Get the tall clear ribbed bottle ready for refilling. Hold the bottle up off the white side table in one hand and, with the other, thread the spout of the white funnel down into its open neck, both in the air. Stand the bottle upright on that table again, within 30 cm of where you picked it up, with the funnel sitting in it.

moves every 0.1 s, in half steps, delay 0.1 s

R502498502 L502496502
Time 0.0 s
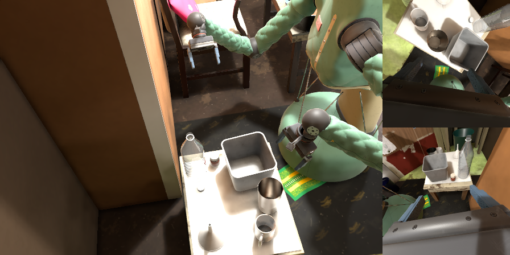C550 R486790578515554417403493477110e554847672 L556791448469595509456477587110e683780399

R502494502 L502492502
R502482502e498484498 L500482502e496482498
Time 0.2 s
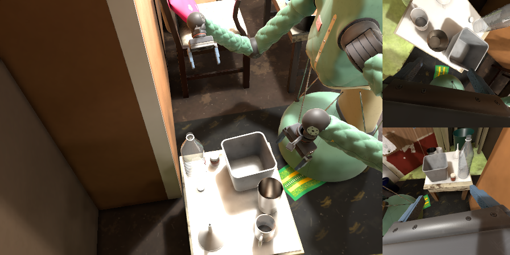C550 R486790578515554417403493477110e553847672 L556790448469595509456477587110e683780399

R500466502e500468498 L500468502e498464498
R500454502e498456498 L502454502e498454498
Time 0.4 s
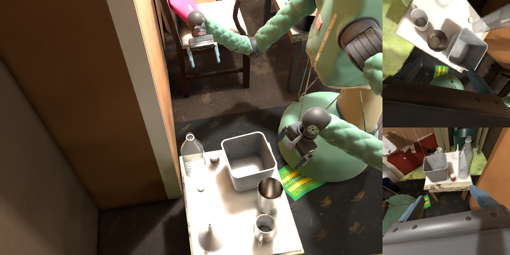C550 R486786578515554417403493477110e553843672 L556787448469595509456477587110e683776399

R502448502e494454498 L502444502e494452496
R502444500e492454496 L502442500e492452494
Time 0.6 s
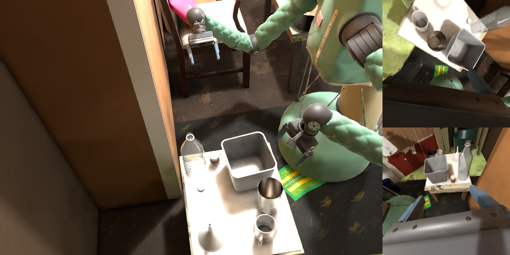C550 R486782578515554417403493477110e553841672 L556783448469595509456477587110e683774399

R502452500e496458496 L502452500e496454496
R502458502e498460498 L502458502e498456498
